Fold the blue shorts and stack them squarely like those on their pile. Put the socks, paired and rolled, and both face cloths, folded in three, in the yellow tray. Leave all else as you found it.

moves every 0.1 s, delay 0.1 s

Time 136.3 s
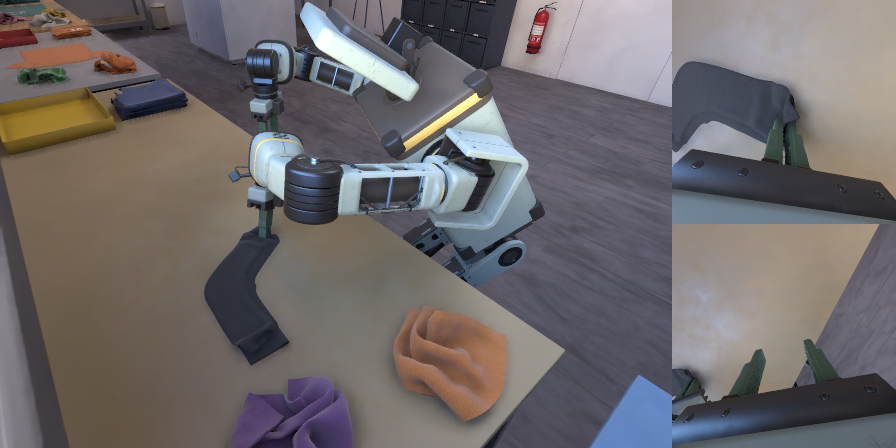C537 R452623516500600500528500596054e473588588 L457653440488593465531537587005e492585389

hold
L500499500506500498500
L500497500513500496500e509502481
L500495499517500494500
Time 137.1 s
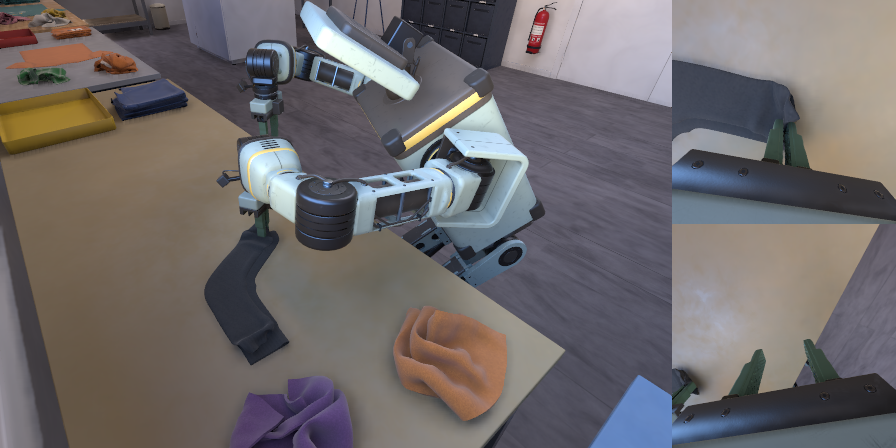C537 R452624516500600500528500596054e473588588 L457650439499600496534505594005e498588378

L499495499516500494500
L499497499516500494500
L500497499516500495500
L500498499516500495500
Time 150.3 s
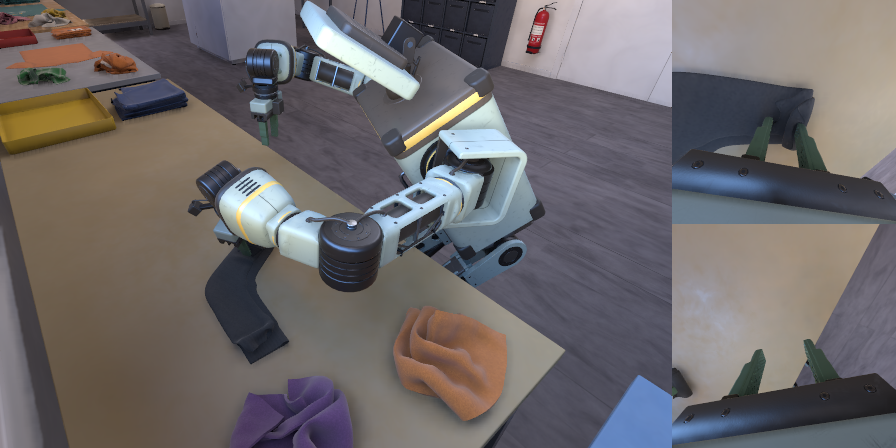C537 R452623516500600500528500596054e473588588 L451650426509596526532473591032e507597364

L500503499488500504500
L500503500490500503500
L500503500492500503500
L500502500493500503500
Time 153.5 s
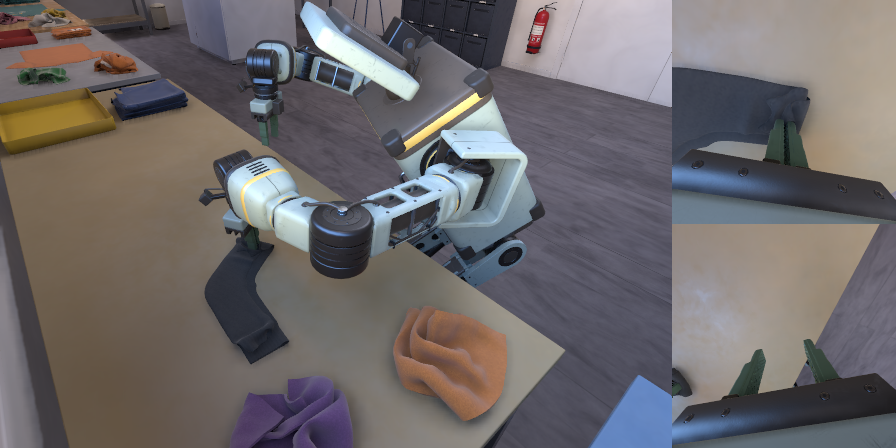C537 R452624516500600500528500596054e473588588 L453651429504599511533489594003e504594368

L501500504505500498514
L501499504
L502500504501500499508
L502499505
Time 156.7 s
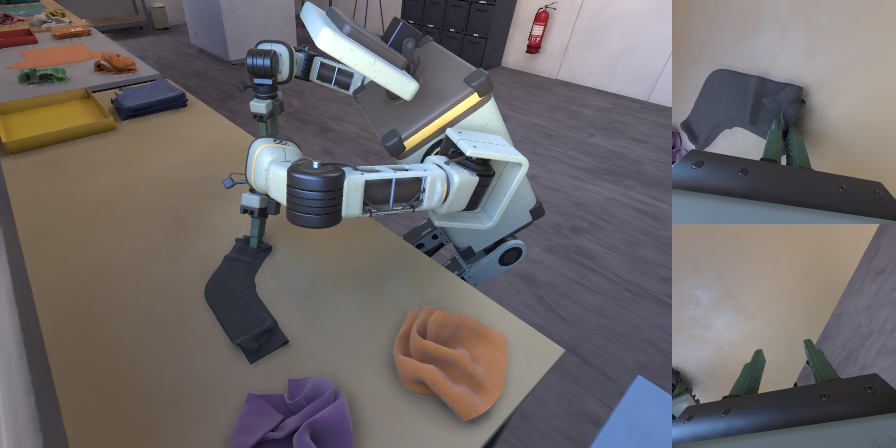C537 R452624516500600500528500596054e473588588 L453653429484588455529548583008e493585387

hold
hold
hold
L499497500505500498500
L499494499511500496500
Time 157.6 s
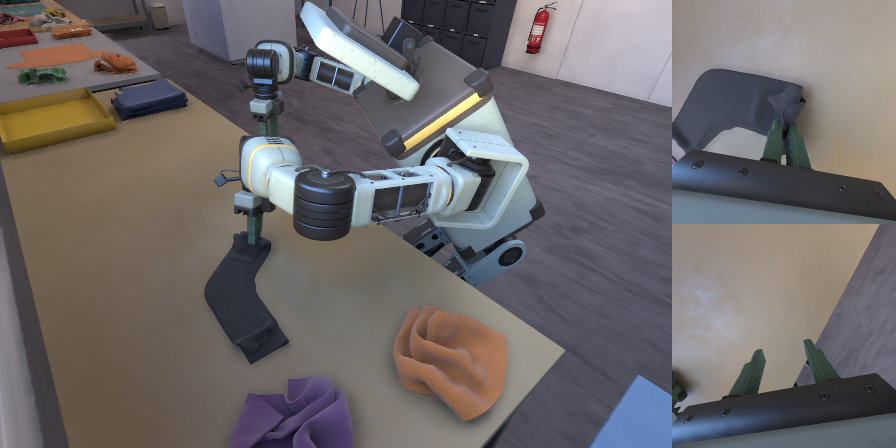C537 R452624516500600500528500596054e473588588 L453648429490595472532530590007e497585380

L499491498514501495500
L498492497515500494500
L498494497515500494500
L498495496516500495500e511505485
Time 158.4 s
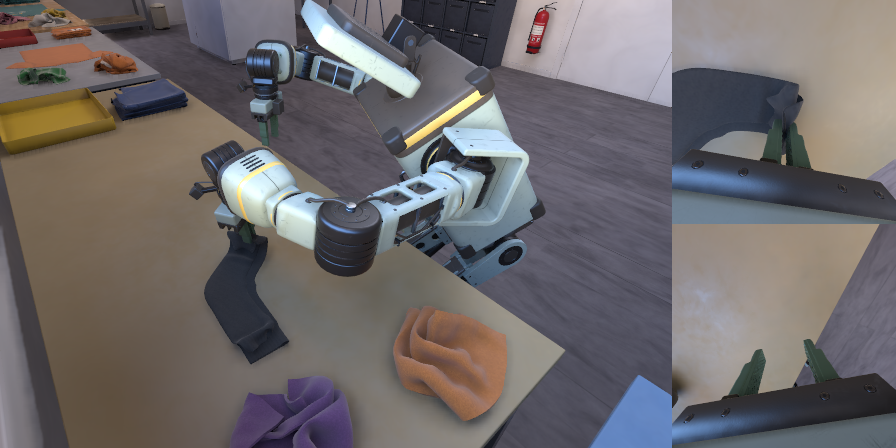C537 R452624516500600500528500596054e473588588 L451643425506598518533481593007e506591366

L496498492516500494500
L497499492516500494500
L498500493515500495500
L498501493514500495500
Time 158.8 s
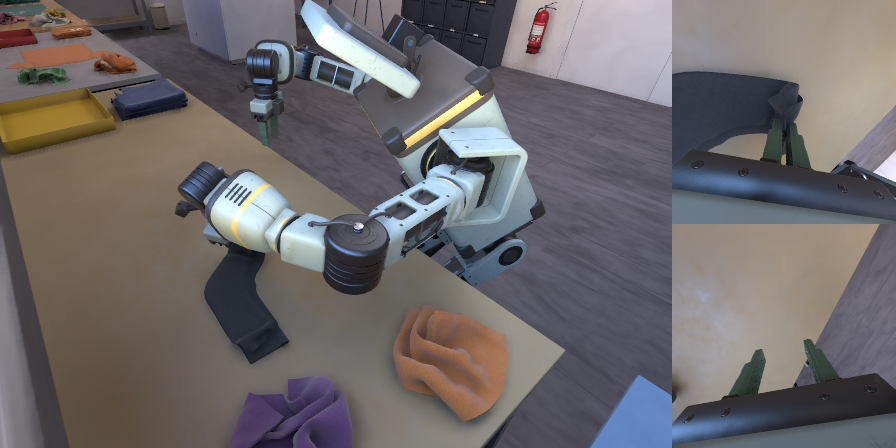C537 R452624516500600500528500596054e473588588 L450642422514591538530460586007e509597363

L497503493513500495500
L497504494513500496500
L498505494513500496500
L498505494512500496500
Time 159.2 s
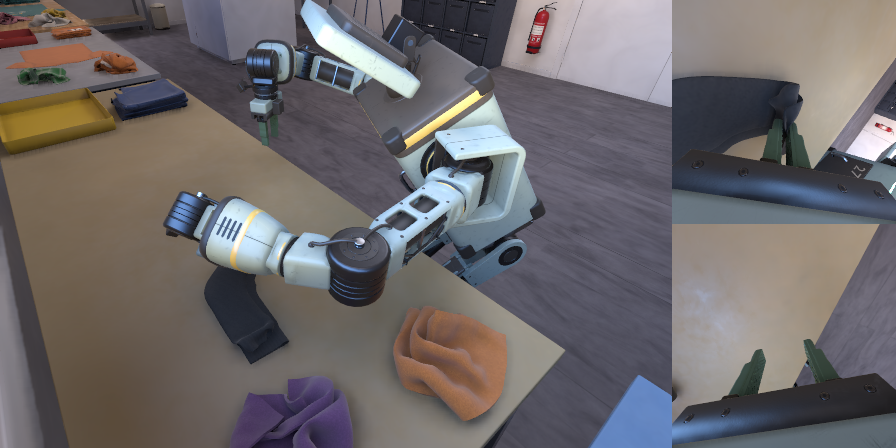C537 R452624516500600500528500596054e473588588 L449643418520579558526439574007e510602362

L498505494512500496500
L498505495512500496500
L498504495512500495500
L498504496511500496500
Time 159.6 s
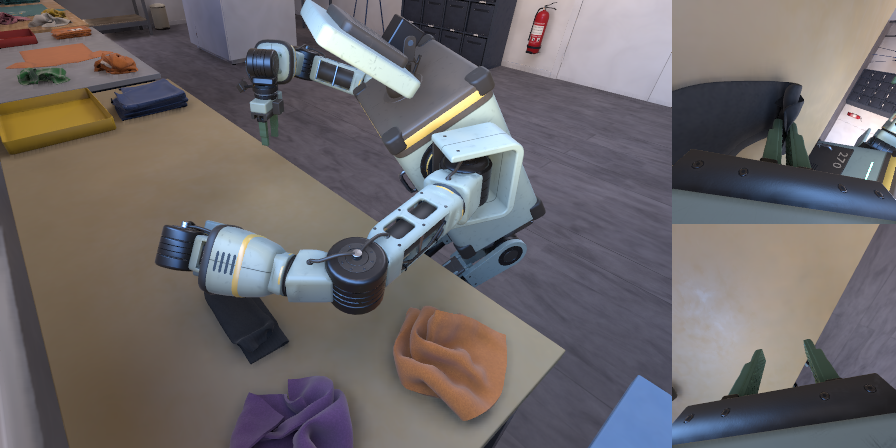C537 R452624516500600500528500596054e473588588 L448646416525566571522425562007e510608362

L499502498507500498500
hold
hold
hold
L499501498493500502505
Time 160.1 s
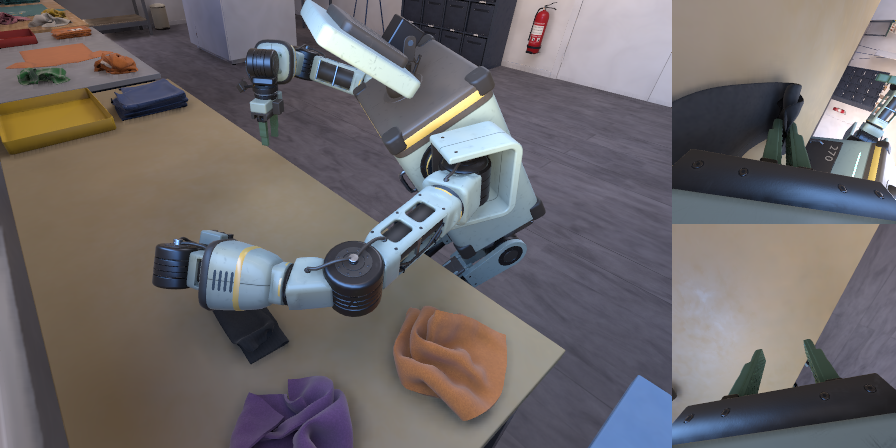C537 R452624516500600500528500596054e473588588 L448646415527559577520419555007e509611364

L499502496486500504510
L499501496484500506500
L499502496484500506505
L498501495484500506500
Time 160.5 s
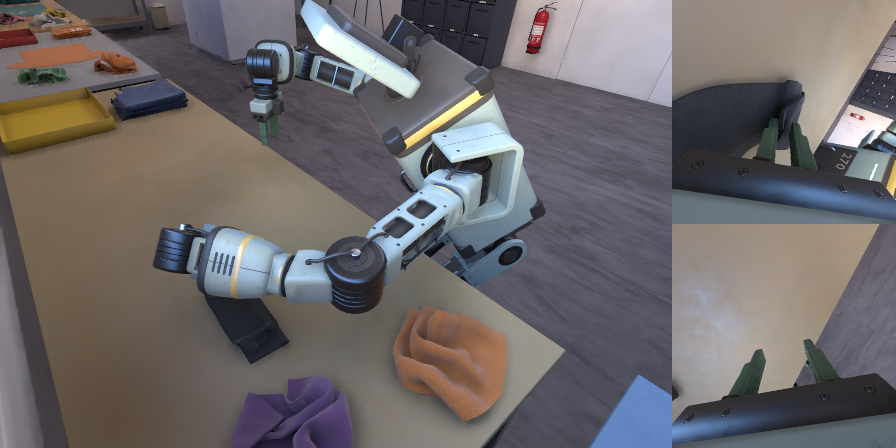C537 R452624516500600500528500596054e473588588 L447647414524569568523428565017e510607362

L498501496484500506505
L499501496483500506500
L499502496483500506504
L499502496483500506500
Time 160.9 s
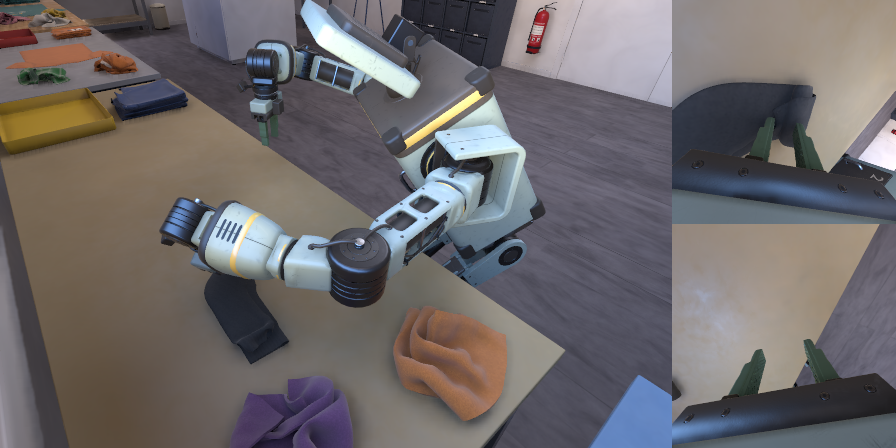C537 R452624516500600500528500596054e473588588 L447647412516587546529451582027e510602361

L498502496483499506505
L498501496483499506500
L499500497483500506500
L499501498486500505500
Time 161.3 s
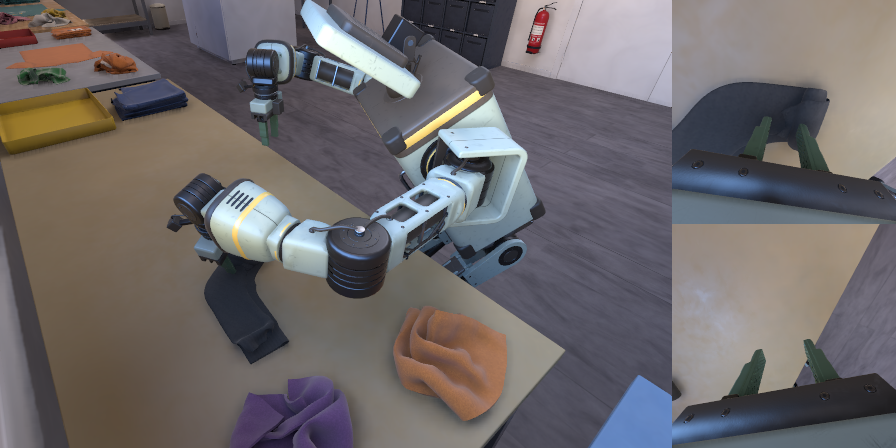C537 R452624516500600500528500596054e473588588 L446648410507597522532477592036e510597362

L499501498489500503503
L500502498491500503500
L500501499492500503500
L500501500492500503500
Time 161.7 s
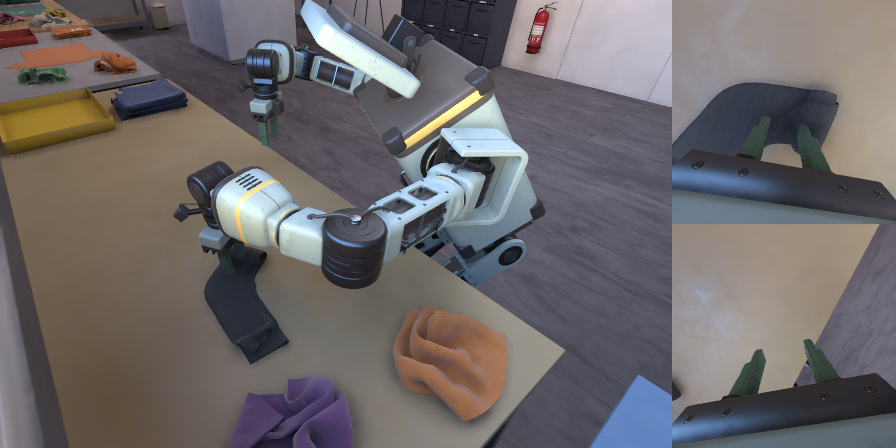C537 R452624516500600500528500596054e473588588 L446649409502600506533494594039e508594363

L500500500491500503504
L501496501492500502500e496491505
L502489503494500502504e497487505
L502486505494500502500
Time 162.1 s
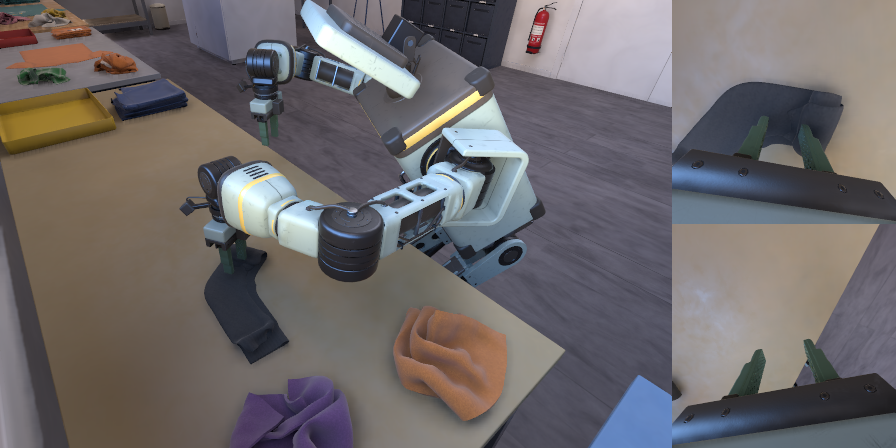C537 R452624516500600500528500596054e473588588 L446648409497600492533509594043e507591365

L501485505494500502503
L502486504494500502500
L502485505494500502505
L503488507493500502500
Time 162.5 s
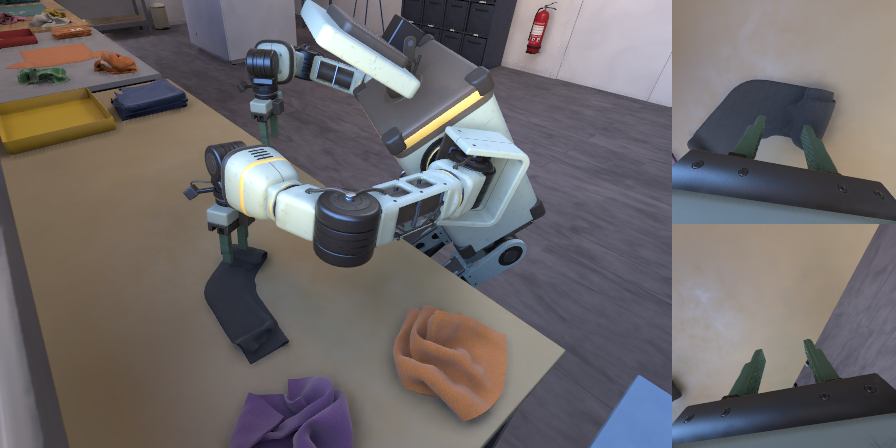C537 R452624516500600500528500596054e473588588 L447642411494598483532518593050e506587368

L503490509492500503505
L503491510492500503500
L504491510492500502500
L502494506495500501500
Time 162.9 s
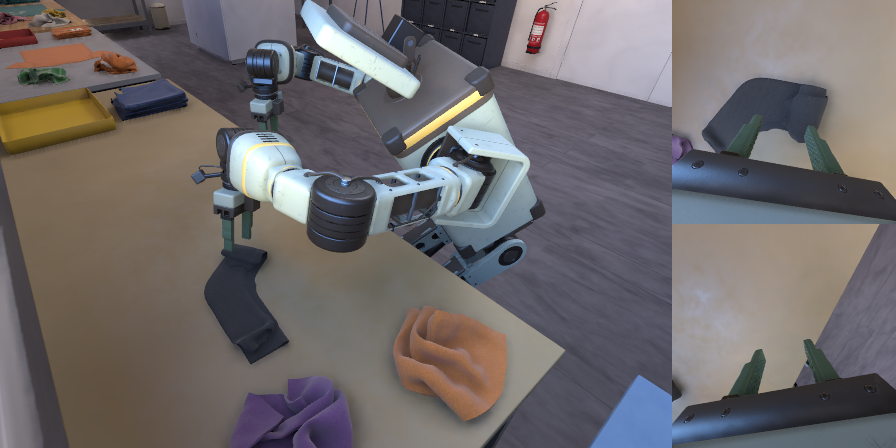C537 R452624516500600500528500596054e473588588 L448637415490596472532530590060e503583372

L501498502498500501500
hold
L500500500
L500501501
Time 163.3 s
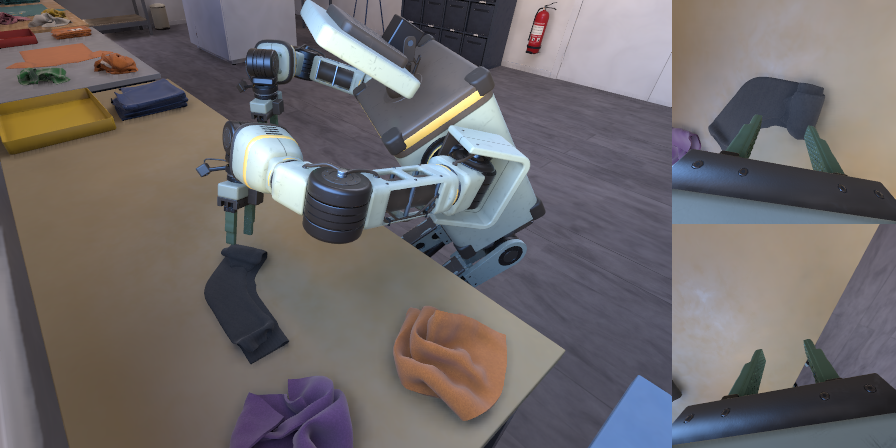C537 R452624516500600500528500596054e473588588 L448636417488594468531534589060e502581374

L501506504
L502512506499500500500
L502515507498500500500
L502515507498500500497
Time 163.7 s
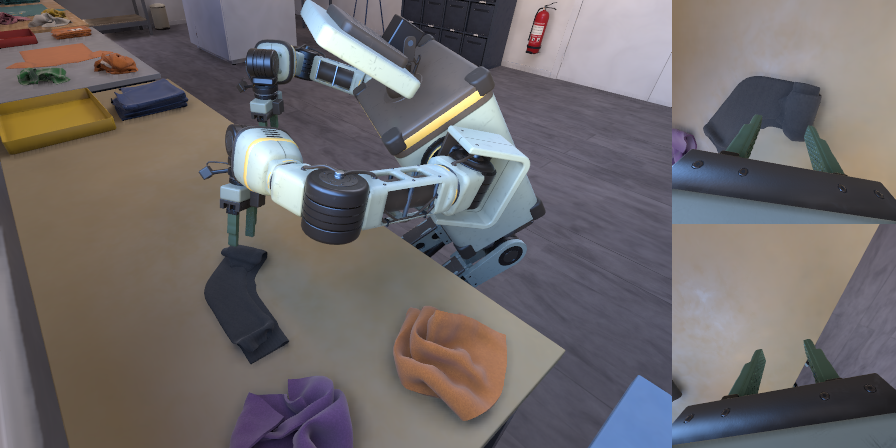C537 R452624516500600500528500596054e473588588 L449638418488594467531535588060e501582374

L503515507498500501497
L503514506
L501511504
L500508501
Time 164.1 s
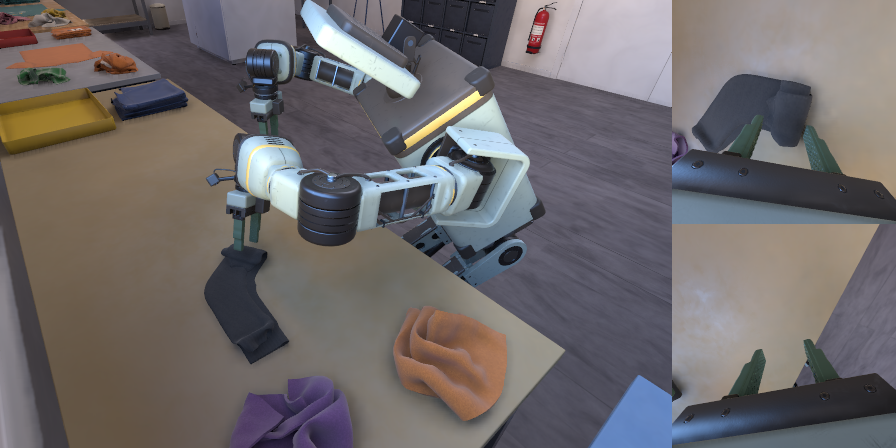C537 R452624516500600500528500596054e473588588 L450644421487593465531537587057e499585377

L500507500
L500507500
L500507500
L500507500
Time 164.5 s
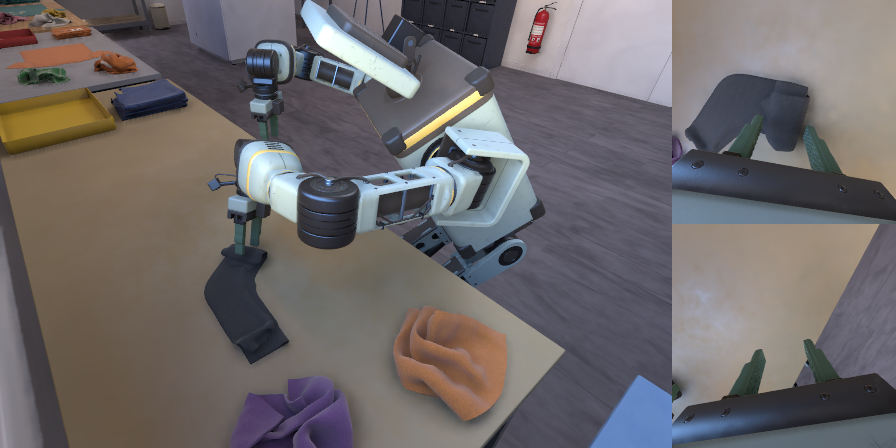C537 R452624516500600500528500596054e473588588 L450648421488593465531537588057e498587377

L500507499
L500507499
L500504500
hold
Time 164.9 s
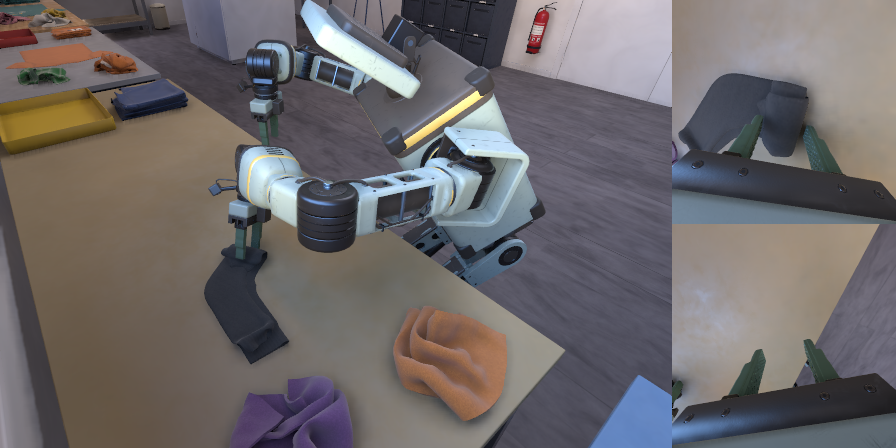C537 R452624516500600500528500596054e473588588 L450651421488593465531537588057e498589377

hold
L499501499498500500496
L499502497497500501490
L499501496497500501500
L499501496497500501494
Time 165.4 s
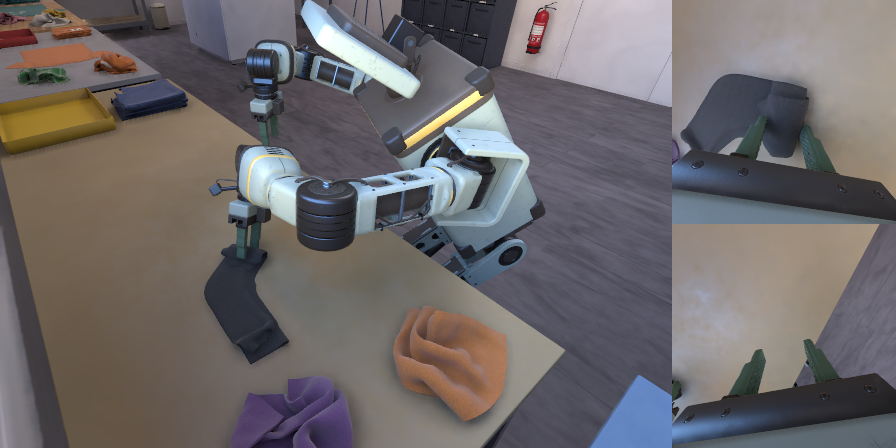C537 R452624516500600500528500596054e473588588 L450651421487592463531539587047e498589377

L498501496496500501500
L498500497496500502494
L498501496496500502500
L499500497497500501496
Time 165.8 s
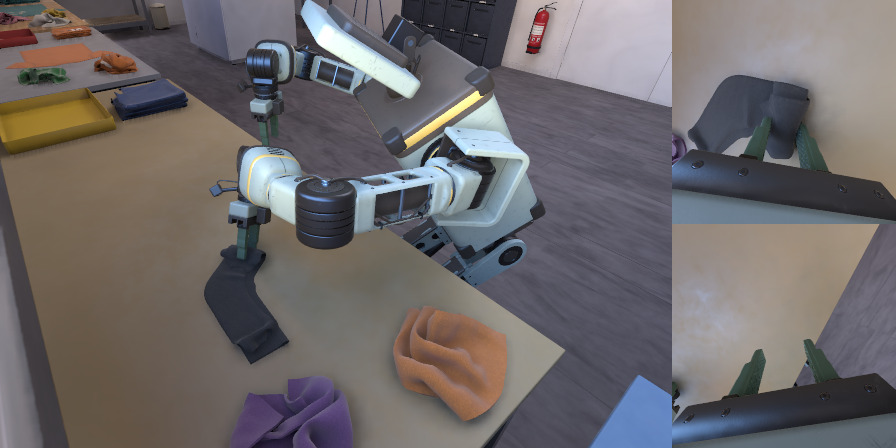C537 R452624516500600500528500596054e473588588 L449651419485590458530544585035e497588378

L499500497496500501500
L499500498495500502495
L499500498495500502500
L499500498495500502496
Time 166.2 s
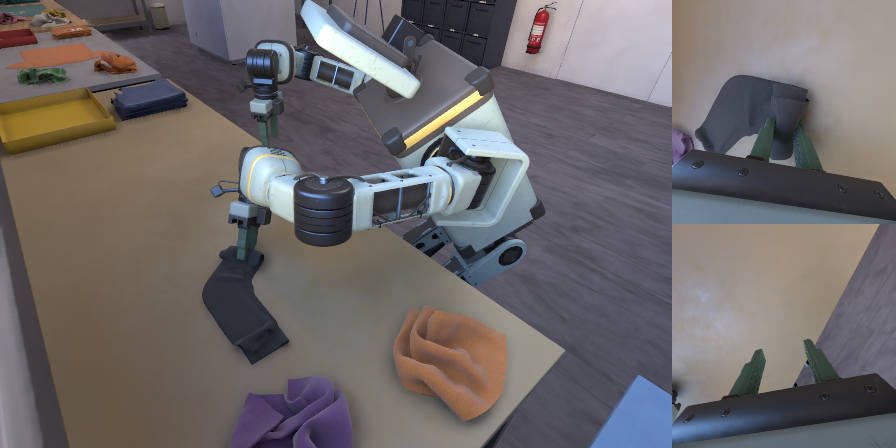C537 R452624516500600500528500596054e473588588 L449652418484587453529550582026e497588379

L499500498495500502500
L499499498495500502495
L500499497
L500498497499500500495
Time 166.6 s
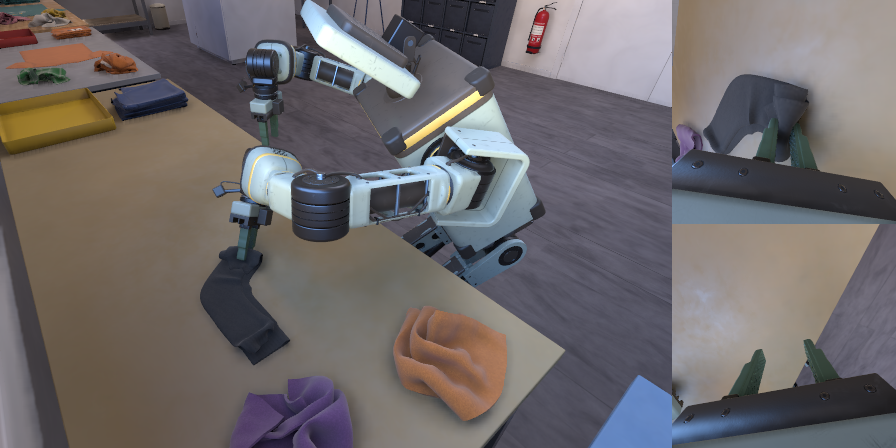C537 R452624516500600500528500596054e473588588 L448651417481582447527557578017e495587381

L499498498
L499498498e500494501
Le501496500
hold
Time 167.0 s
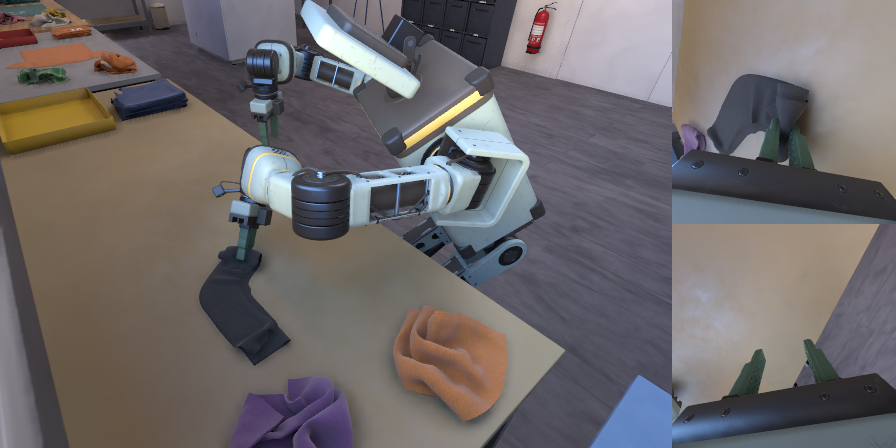C537 R452624516500600500528500596054e473588588 L448651416481582446527557577013e496586381

hold
hold
L500498500506499498497
L500496500513498496506
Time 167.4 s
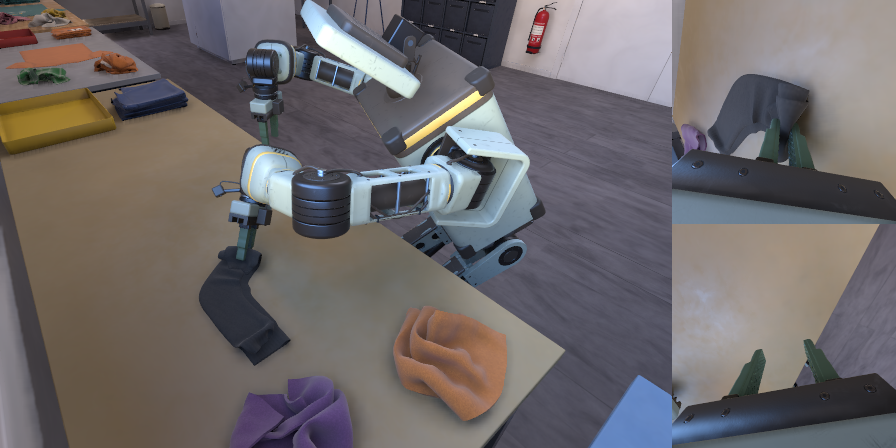C537 R452624516500600500528500596054e473588588 L448651416481582446527557577013e496586381

L500494500516497495500
L499494500516497495500
L499494500516497495500
L500494500517496495500
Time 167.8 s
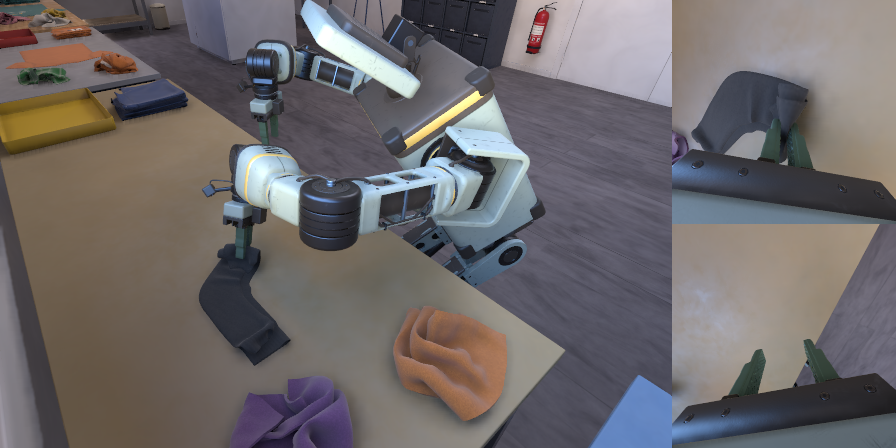C537 R452624516500600500528500596054e473588588 L448649416488591461527541587011e500587375

L501494500517496495500
L500495499516496496500
L499496499517496496500
L499497499518496496500
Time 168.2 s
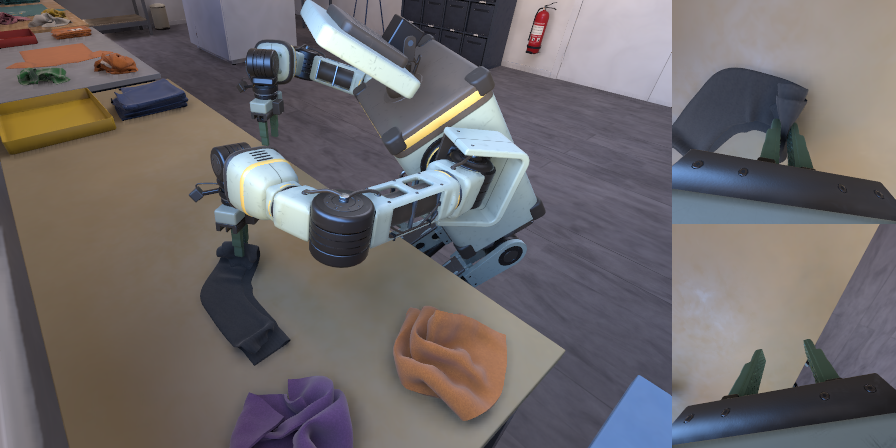C537 R452624516500600500528500596054e473588588 L448646416497599487524513596011e504589369

L499497498518495497500
L500497496518495497500
L500497495518495497500
L499498496518494497500e512509488
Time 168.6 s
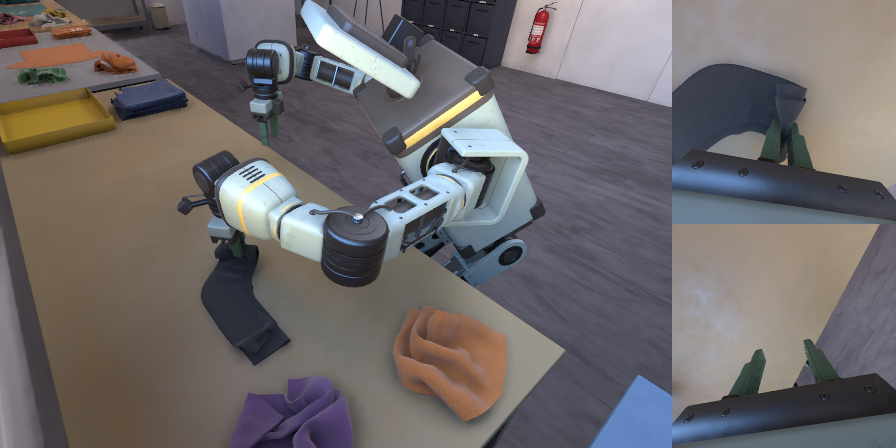C537 R452624516500600500528500596054e473588588 L448644415502599514517486598011e509594363

L499499496517494497500e512508489
L499499496517495498500
L499500496517495499500
L499501495516495499500
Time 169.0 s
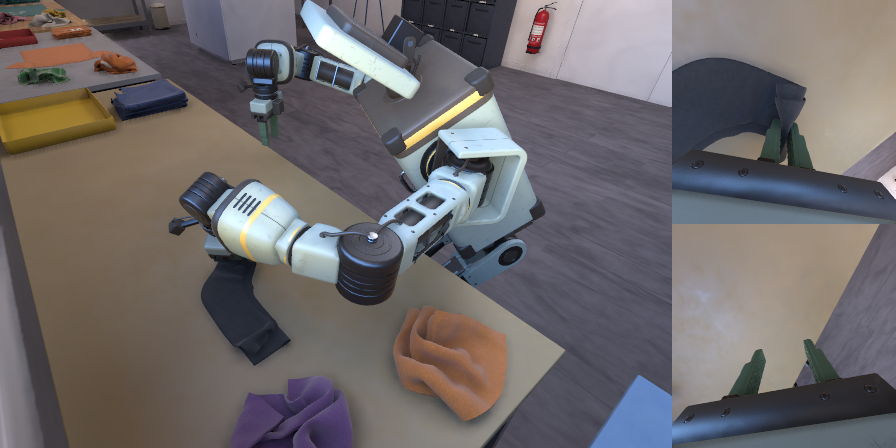C537 R452624516500600500528500596054e473588588 L448643413504592540508460591011e515598358

L500502496516496499500
L500502496515496500500
L500503496514495500500
L499503495515495500500
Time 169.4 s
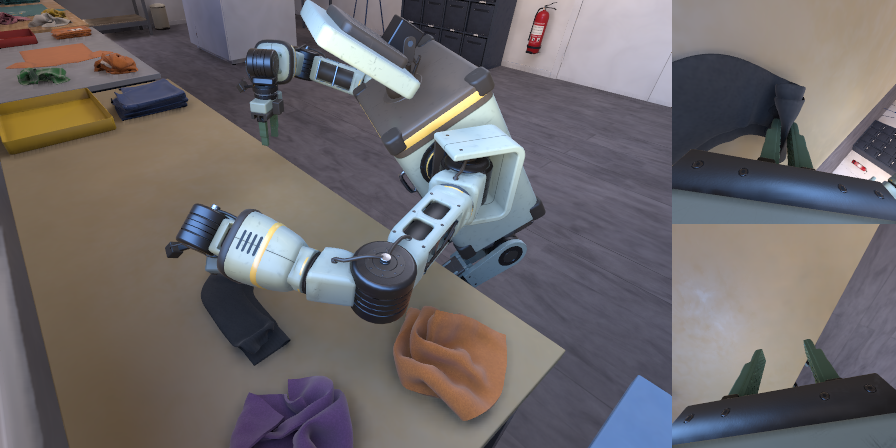C537 R452624516500600500528500596054e473588588 L448644411501580560501440580011e520604354

L500503496515496500500
L500503496514496501500
L500503497514496501500
L500502497514497501500
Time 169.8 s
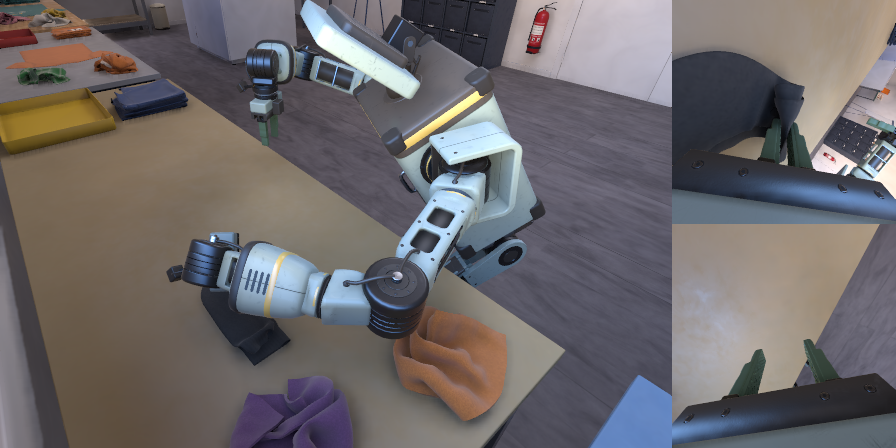C537 R452624516500600500528500596054e473588588 L447645409497567574497426567010e525610351

L499501498509499501500
hold
L500500501
hold
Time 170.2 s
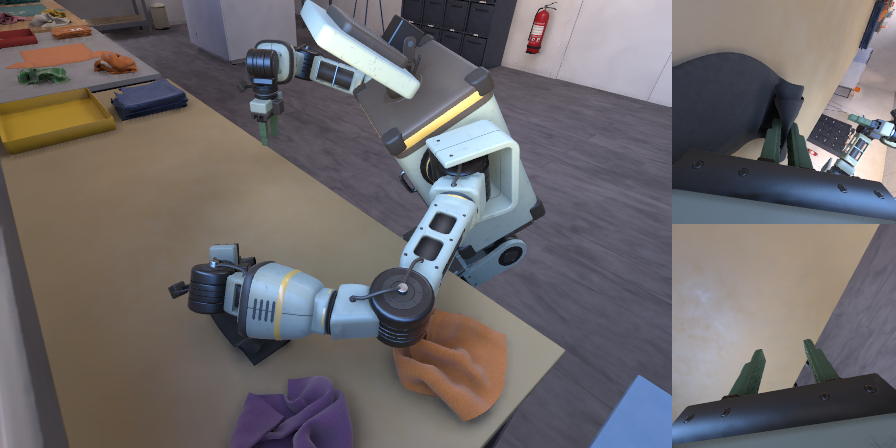C537 R452624516500600500528500596054e473588588 L447646408493554584496416554010e527614351

hold
hold
L501500498492500499510
L501501497485500498512
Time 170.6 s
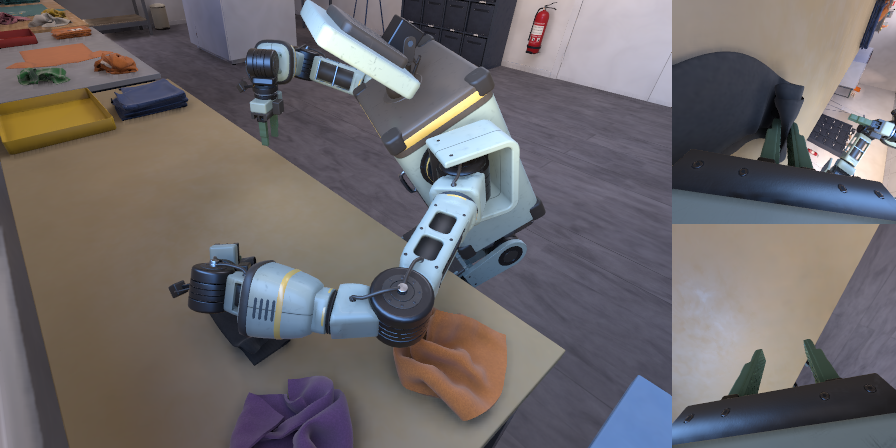C537 R452624516500600500528500596054e473588588 L447646408493554584496416554010e527614351

L500500496482500499500
L501500495482500499506
L501500494482500498500e494482502
L500500494483500498505e493481503
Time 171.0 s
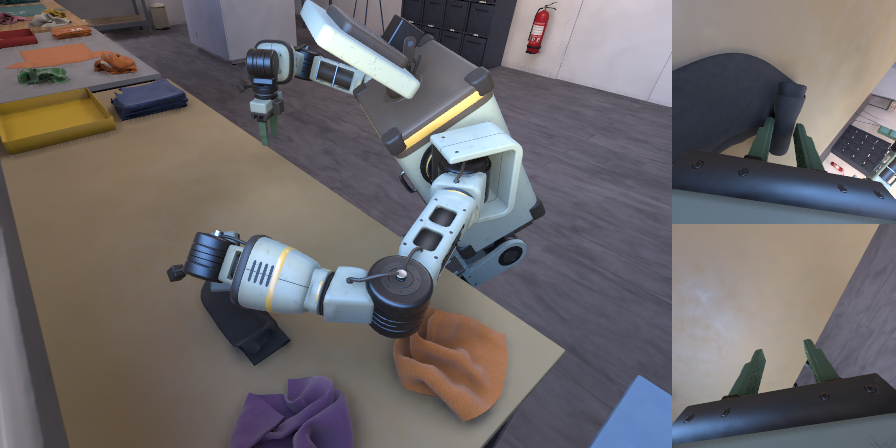C537 R452624516500600500528500596054e473588588 L448646406495575565494434575028e525608351

L500500494482500499500e492484504
L501501494481500499505
L501501494481500499500
L501501494482500498506
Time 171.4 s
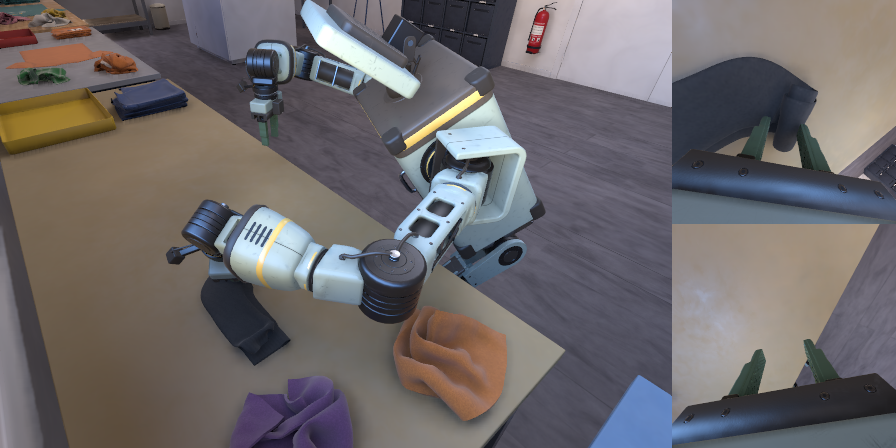C537 R452624516500600500528500596054e473588588 L448646404496589546493454589038e522601352

L501500494482500498500
L500500494482500499500
L500500495485500499500
L500500497488500499503
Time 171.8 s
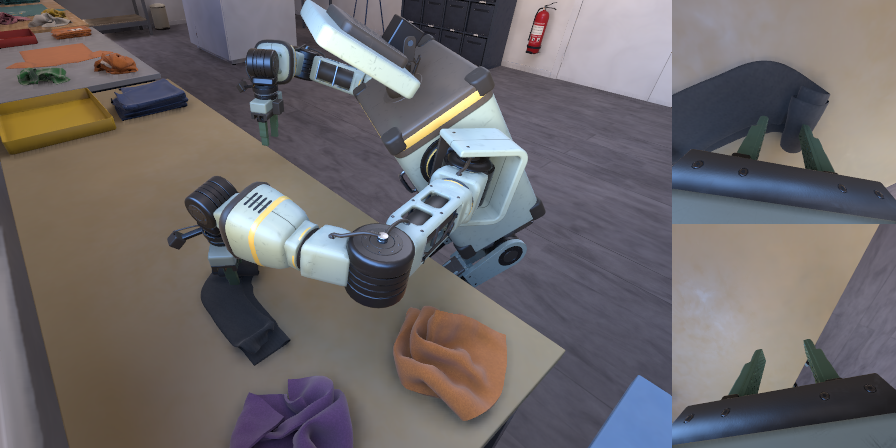C537 R452624516500600500528500596054e473588588 L448647401498598517492483598044e517596356

L500500498489500499500
L500501498489500499500
L500501498489500499500
L500499499489500499505
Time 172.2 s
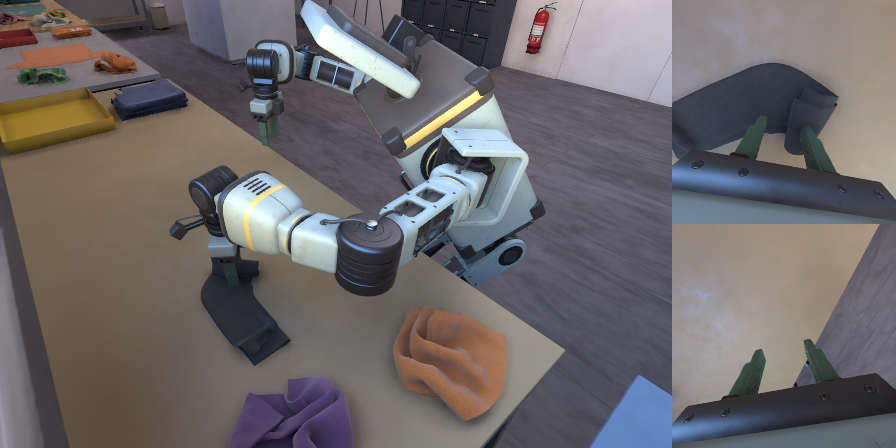C537 R452624516500600500528500596054e473588588 L448647400500600503492497600047e514593359

L501494502491499499500
L501489505493498500503
L500487505494498500500
L500487506494498499500
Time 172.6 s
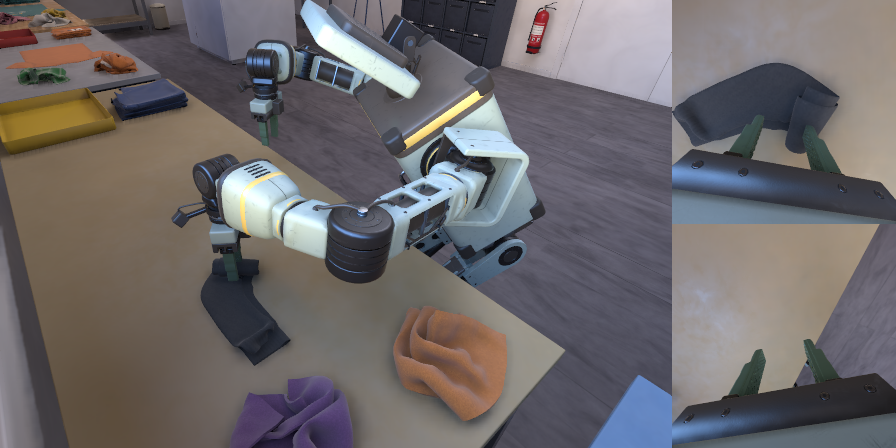C537 R452624516500600500528500596054e473588588 L448644401501599488490512599055e510590362

L500487506494497499500
L500487506494498499504
L501489508493498499500
L500491511491498499500e488488517
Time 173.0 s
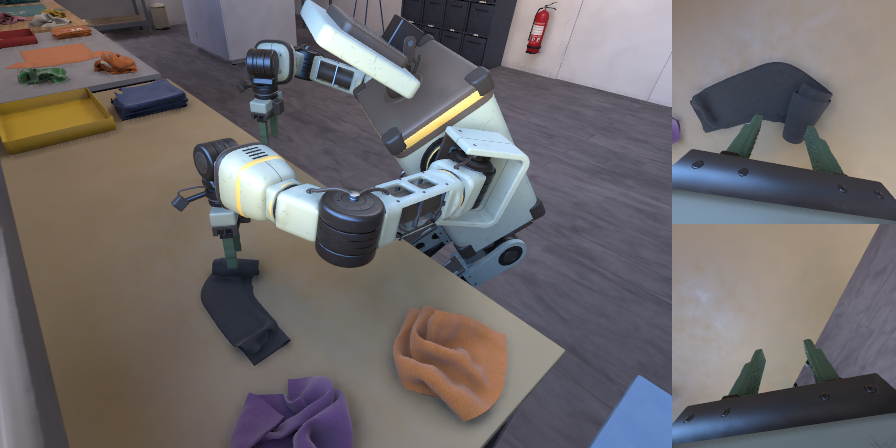C537 R452624516500600500528500596054e473588588 L448639403503598480488520597059e507586366

L499491512491499499500e488482520
L499492511492499499500e490480520
L500495507495499499500
L500498502498500500503
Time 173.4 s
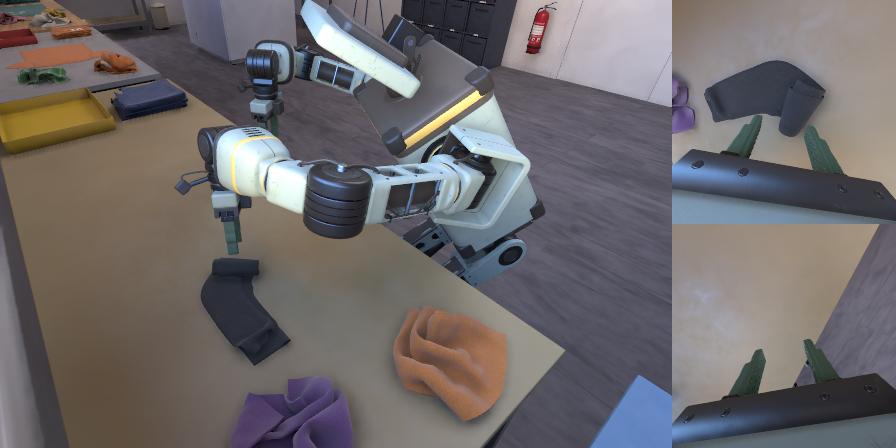C537 R452624516500600500528500596054e473588588 L448635409505594467486534593059e502580374

hold
hold
hold
hold
